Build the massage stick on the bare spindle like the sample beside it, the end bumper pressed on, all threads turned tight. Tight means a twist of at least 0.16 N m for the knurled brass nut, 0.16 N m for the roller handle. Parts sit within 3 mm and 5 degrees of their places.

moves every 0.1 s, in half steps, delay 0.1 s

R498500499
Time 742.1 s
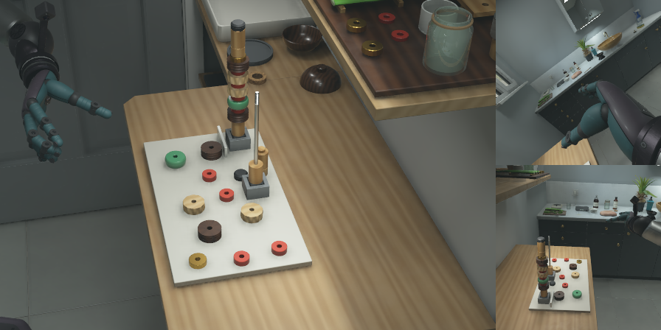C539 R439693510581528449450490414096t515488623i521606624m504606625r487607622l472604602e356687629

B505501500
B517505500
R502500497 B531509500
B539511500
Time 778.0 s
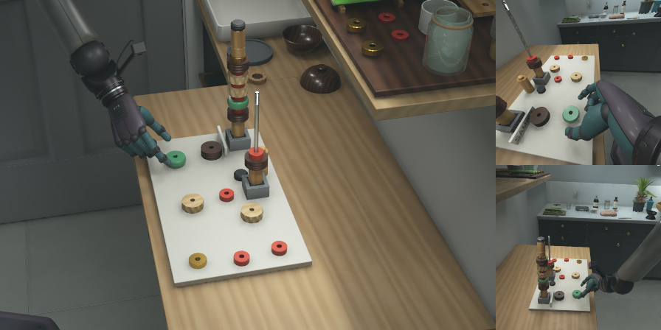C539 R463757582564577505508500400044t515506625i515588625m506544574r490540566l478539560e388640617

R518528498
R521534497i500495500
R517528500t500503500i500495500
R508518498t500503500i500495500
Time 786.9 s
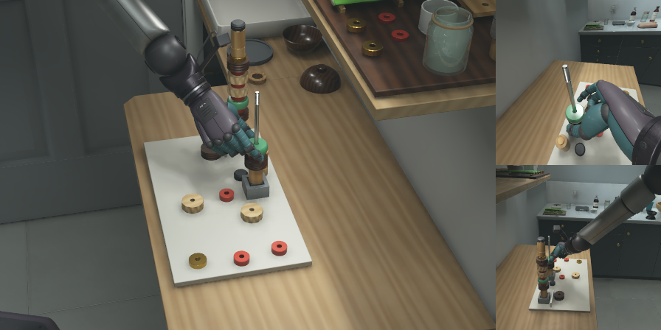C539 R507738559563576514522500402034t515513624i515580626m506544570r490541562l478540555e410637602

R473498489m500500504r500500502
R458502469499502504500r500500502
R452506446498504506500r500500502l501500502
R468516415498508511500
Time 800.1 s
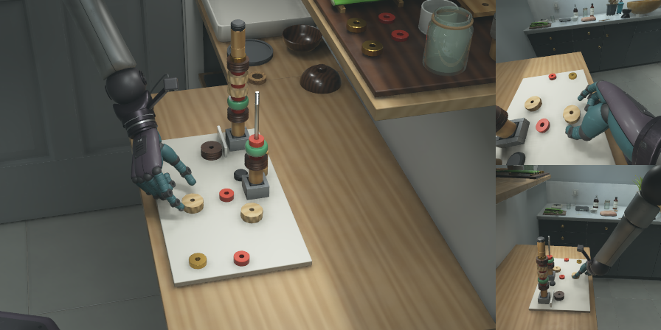C539 R475760549563577486478500402038t515510624i515582625m506544574r490540566l478539560e412645605

R508516496t500504500
R502508497t500503500i500495500
Rt500504500i500495500
Rt500504500
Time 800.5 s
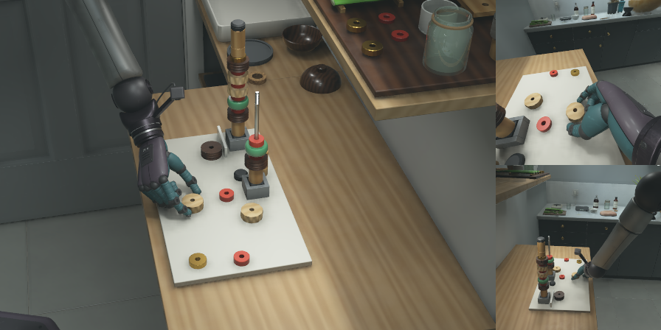C539 R477763548563577486478500402031t515514624i515577625m506544574r490540566l478539560e414648605

Rt500504500i500496500
Rt500504500i500496500
Rt499500500i500501500
R498496499t500506499i500495499m500500499r500500499l501500499
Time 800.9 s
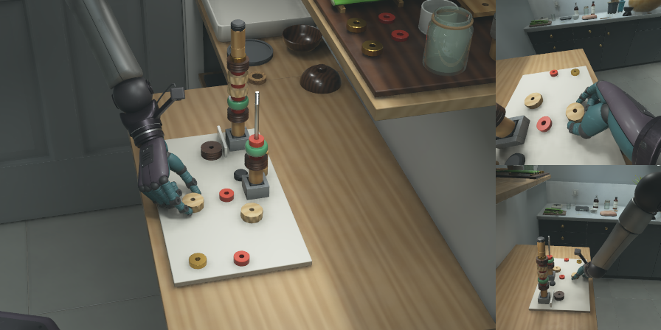C539 R477763548563577486478500402026t515518624i515573625m506544574r490540566l478539560e414648605

R498488499t501512498i501489498m500500497r500500497l501500497
R498474499t501515497i501485497
R501452498500496500500i502486497m500500497r500500497l501500497
R503432499500492500500t501516497i502485497m500500497r500500497l501501497
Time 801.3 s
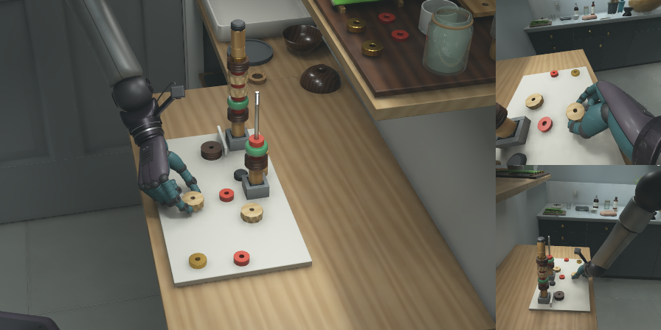C539 R477761548563577486478500402023t515519624i515572625m507544572r490540563l479539557e413646604

R510406500500484500500m500500497r500500497e461424483
R515386503500478500500m500500497r500500497l500500498
R521372502500472500500m500500497r500500497l500500498
R525366502500470500500
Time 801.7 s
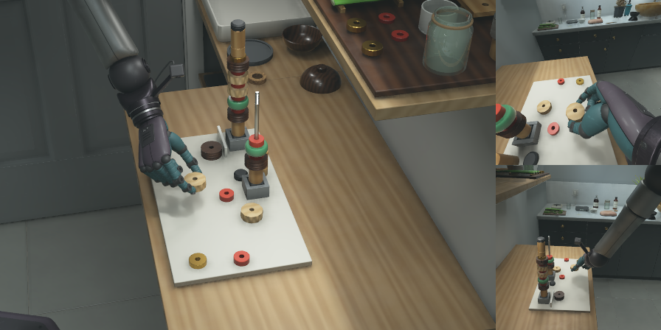C539 R479748549563577491485500401023t515519624i515571625m507544568r490540560l479540554e408634601

R529370503501468498500m500500497r500501498l500501498
R533376505499470497500e443414442
R533386505498472499500e449426443
R533396508498474499500m500501498r499501499l500501499
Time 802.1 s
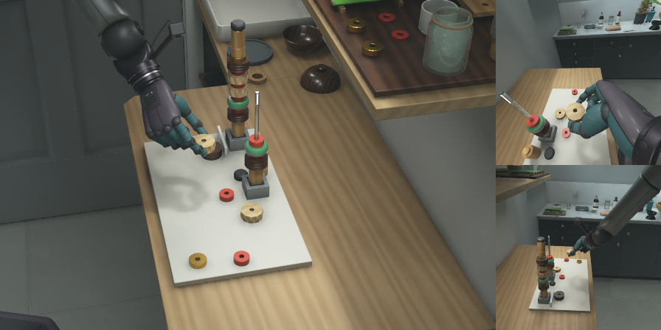C539 R485724550564577503505500400023t515519624i515571625m507544564r491541557l479540552e396615589

R534408506500478500500
R536420508501482498500
R537434506501486498500r500502499l500501500
R536446508501488498500
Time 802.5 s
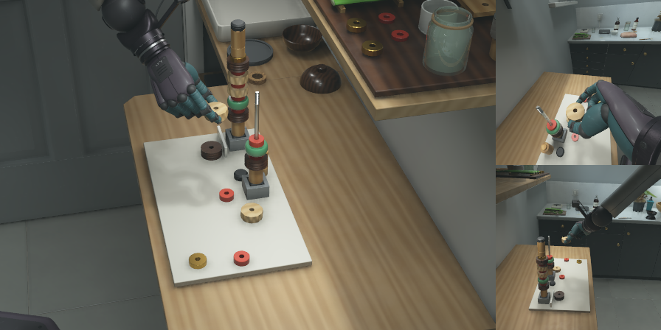C539 R490711552563577510516500401024t515519624i515571625m507545563r490541556l478541551e392608582

R534458506
R530470506500494500500
R524480504
R515488503
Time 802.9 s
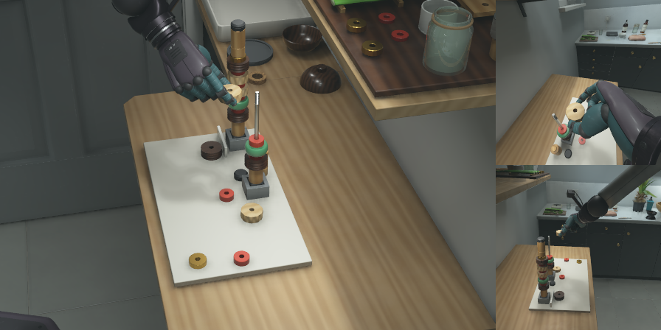C539 R497703554563577514522500402024t515519624i515571625m507545563r490543556l478542551e392605576

R509492501
hold
hold
hold
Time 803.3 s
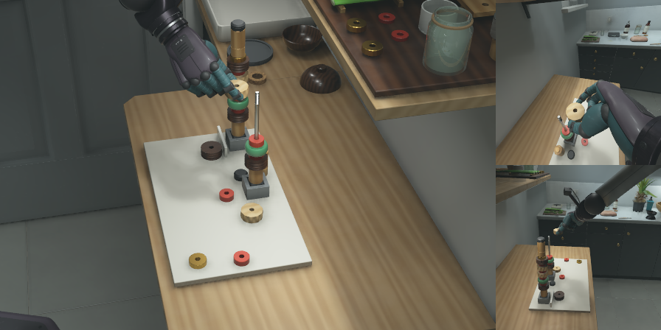C539 R498702554563577514522500402024t515519624i515571625m507545563r490543556l478542551e393605576

hold
R513498506
R529498518
R539500524
R541500525
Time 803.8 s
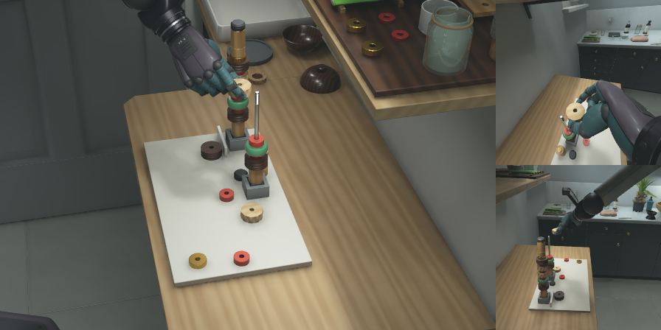C539 R500702555563577514522500402024t515519624i515571625m507545563r490543556l478542551e394606576

R533502520
R523502513
R512506508
R505506503
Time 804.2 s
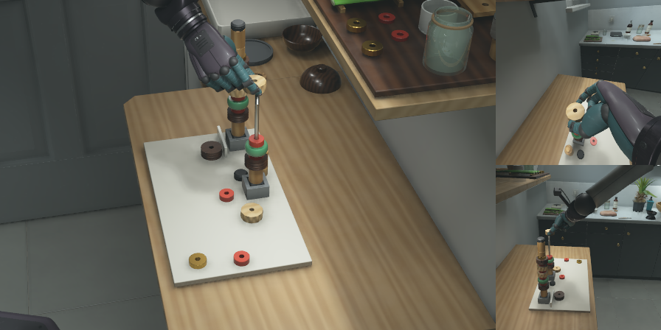C539 R507703559563577514522500402024t515519624i515571625m507545563r490543556l478542551e399609577

R500508500
R498508499
R497508498e503510514
R497508498
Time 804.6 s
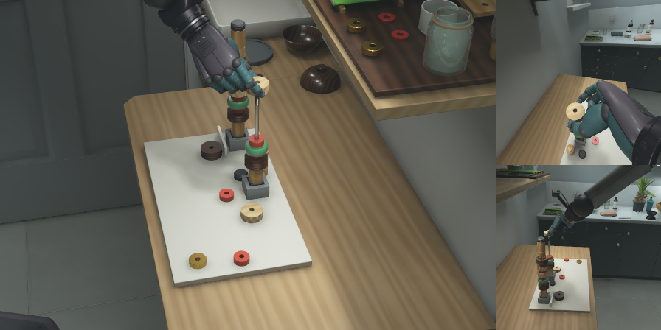C539 R508704560563577514522500402024t515519624i515571625m507545563r490543556l478542551e399609577

R497510498
R498508499
R498506496
hold
